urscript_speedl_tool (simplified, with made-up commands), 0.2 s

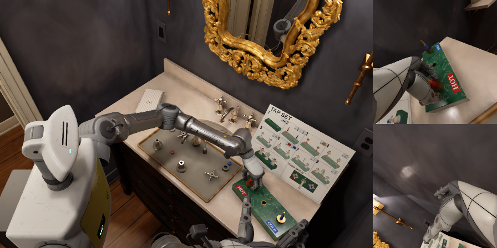R 181 600 290, 50 13 85, 86 2 -51, 104, tips 9 -10 133, 25 112 135, 7 113 135, -11 113 131. L 284 1217 739, -1 100 1, -64 -2 77, 35, tips 15 -26 134, 26 -77 136, 6 -77 135, -11 -43 65. Base. Camera 1288, 0 74 67, 100 1 0

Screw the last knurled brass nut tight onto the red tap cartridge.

right: speedl(in_tool([-0.002, 0.006, -0.001, 0.00, 0.00, 0.00]), a=5)
right: rq_move(0)
right: set_thumb([0.000, 0.000, 0.000])
right: set_index([0.000, 0.000, 0.000])
right: set_middle([0.000, 0.000, 0.000])
right: set_ring([0.000, 0.000, 0.000])
left: speedl(in_tool([0.003, -0.005, -0.003, 0.00, -0.02, -1.99]), a=5)
left: rq_move(167)
left: set_thumb([0.000, 0.000, 0.000])
left: set_index([0.000, 0.000, 0.000])
left: set_middle([0.000, 0.000, 0.000])
left: set_ring([0.000, 0.000, 0.007])
set_base([0.000, 0.000, 0.00])
